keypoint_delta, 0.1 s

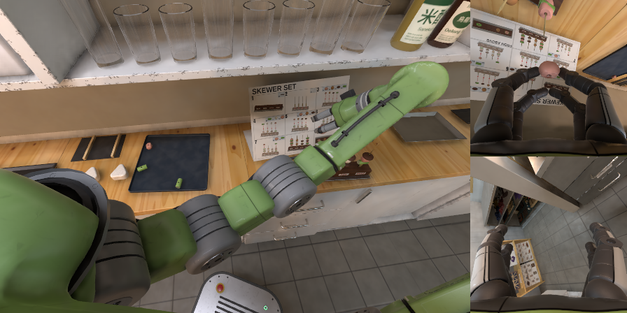R 644 567 -106, 43 66 -62, -69 68 24, 126, tips 18 -74 147, 18 74 147, -18 74 147, -18 -74 147. L 269 407 451, -27 82 51, -88 1 -48, 25, tips 18 21 146, 18 -20 146, -18 -8 143, -18 8 142. Base. Head 20 52. Camera 672, 0 79 61, 100 -1 0

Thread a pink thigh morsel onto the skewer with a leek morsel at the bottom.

R507504503499502499498501499t500500500i500500500m500500500r500500500 L508504503511499507486500493t500491497i500513496m500501499r500499499 B535465467
